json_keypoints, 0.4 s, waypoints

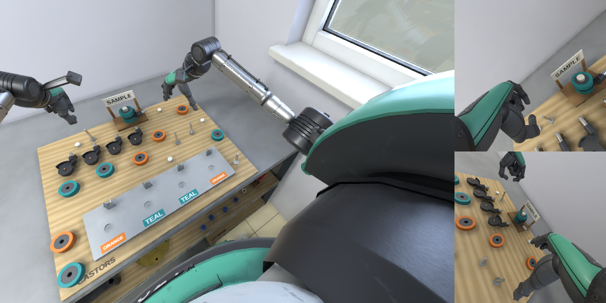R 592 -216 138, 0 1 -100, 86 50 1, 96, tips 15 -12 123, 21 106 124, 4 106 125, -13 107 122, -28 104 102. L 716 98 132, 7 0 -100, -99 7 -7, 13, tips 17 -26 107, 18 -65 108, 6 -44 74, -10 -41 66, -22 -39 60. Base. Camera 96 -44 554, 45 -37 -81, -58 -82 5
{"right": {"points": [591.7, -216.3, 257.8, 542.1, -244.8, 137.4, 642.3, -186.3, 138.2], "thumb": [15.0, -12.1, 123.1], "index": [21.1, 105.7, 124.2], "middle": [4.0, 106.4, 125.3], "ring": [-12.5, 106.7, 121.6], "little": [-28.2, 104.4, 102.2]}, "left": {"points": [708.1, 98.3, 251.8, 699.6, 98.9, 131.0, 732.7, 96.4, 133.2], "thumb": [17.2, -26.0, 106.7], "index": [17.6, -65.2, 107.5], "middle": [6.1, -43.5, 74.1], "ring": [-9.9, -40.8, 66.1], "little": [-21.5, -39.1, 59.8]}, "base": [0.0, 0.0, 0.000]}

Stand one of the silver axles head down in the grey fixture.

{"right": {"points": [591.6, -216.0, 258.1, 542.0, -244.4, 137.7, 642.1, -185.9, 138.5], "thumb": [14.9, -12.0, 123.1], "index": [21.1, 105.6, 124.3], "middle": [3.9, 106.3, 125.3], "ring": [-12.6, 106.7, 121.6], "little": [-28.2, 104.3, 102.2]}, "left": {"points": [716.4, 101.9, 198.6, 710.1, 102.4, 77.7, 741.5, 100.1, 80.2], "thumb": [17.2, -28.0, 106.7], "index": [17.6, -66.2, 107.6], "middle": [6.1, -43.5, 75.0], "ring": [-9.9, -39.8, 66.1], "little": [-20.5, -39.1, 59.8]}, "base": [-0.1, 0.1, 0.000]}
